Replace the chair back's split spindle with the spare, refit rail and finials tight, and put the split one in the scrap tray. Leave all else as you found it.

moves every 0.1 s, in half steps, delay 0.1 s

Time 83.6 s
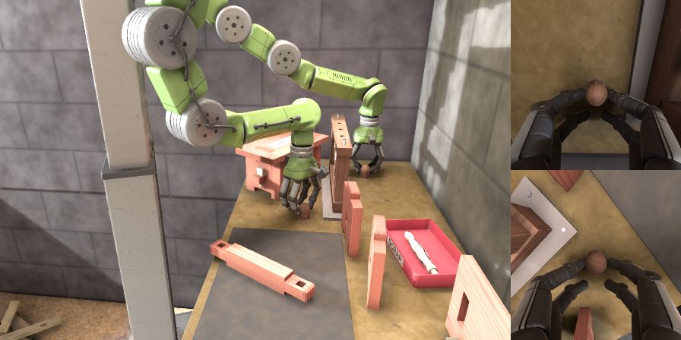C523 R530623483499600500425500434031t519477647i518524647m482520647r482481646e471548435 L592623550500600500401500514026t518521646i518479646m482492642r482508642e520531544

Rt500521492i500471488m500475488r500525488 Lt500481493i500526490m500511495r500489495
R499500502500498500500t500519493m500482492r500518492
R499496502t500519493i500471489 L497494500500498500500
R498480499 L497476500
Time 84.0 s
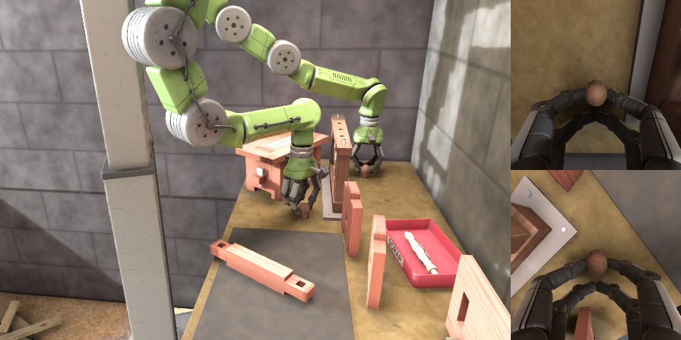C523 R530623483499600500426500433026t519480646i518522646m482506641r482495641e471548435 L592623550500600500401500514026t518520646i518479646m482494641r482505641e520531544

R498460499500496497500 L499454502500496500500
R499436502501486498500 L502428504500490500500
R498418503500474500500 L504408508500480500500
R501404506499460502500 L507394511500470500500
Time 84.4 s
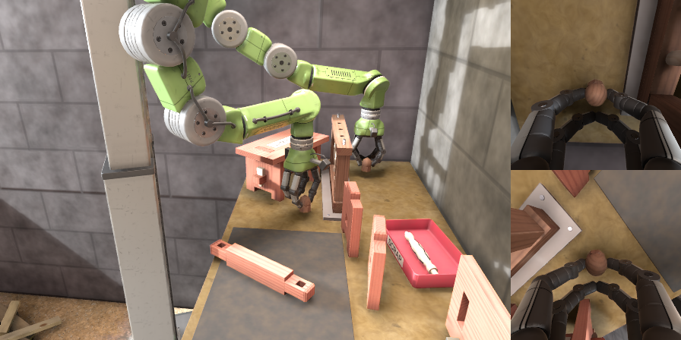C523 R530613483500600501430501428026t519480646i518522647m482506642r482495641e470545434 L592612551500600500400500509026t518520646i518479646m482494641r482505641e516534544

R502398507499450502500 L507390513500464500500
R505396507500444500500 L502388514500462500500
R509396507500442500500 L490388515499460502500
R517398508497442500500 L470394515500460503500
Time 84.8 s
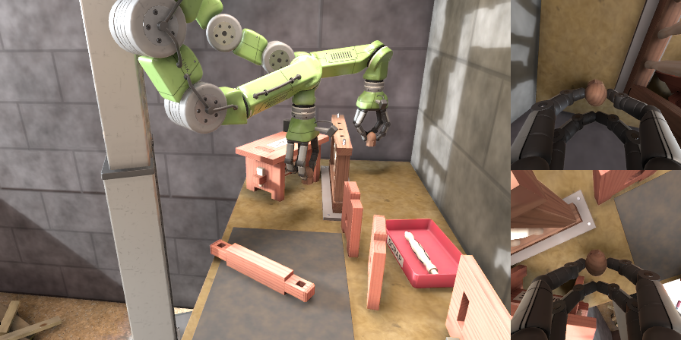C523 R531592485500600501460501408026t519480646i518522647m482506642r482495642e472537436 L593590553501600500401501484026t518520646i518479646m482494641r482505641e516531545

R528402509497440500500e535460530 L449402513500460503500e493492502
R547414511500440500500 L429416510500460503500
R567428512500440500500 L414428509500462500500
R577442502500444500500 L404448506499462502500
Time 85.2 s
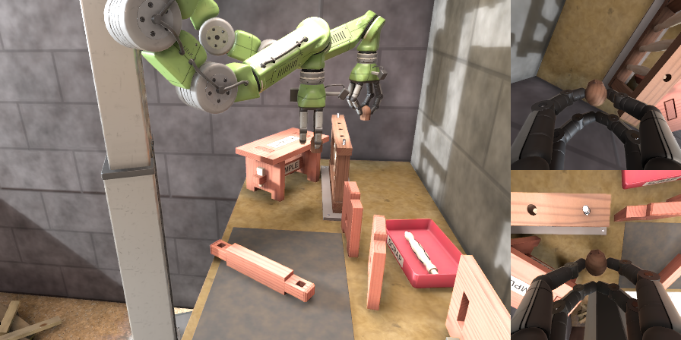C523 R539573487500600501501501400026t519480646i518522647m482506642r482495642e481528443 L582571556501600500410501457026t518520646i518479646m482494641r482505641e507531546

R575452492500448500500 L405464502500466503500
R554476486500462500500e546514526 L426490501500474503500
R531498486498476499500 L453510499500484503500
R515508491500488497500 L477514500
